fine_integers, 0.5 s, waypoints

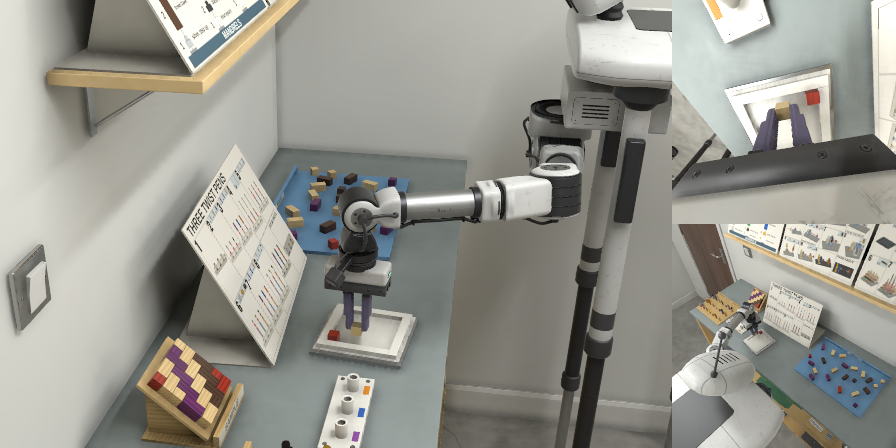R 595 497 921, -1 0 -100, 100 -10 -1, 18. Base. Camera 394 1886 1780, 16 -89 -43, -98 -18 1
59543,49722,92133,-23236,-21051,105,1794,0,0,0

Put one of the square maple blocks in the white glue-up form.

59827,49823,91615,-23224,-21039,84,0,-34,-22,1
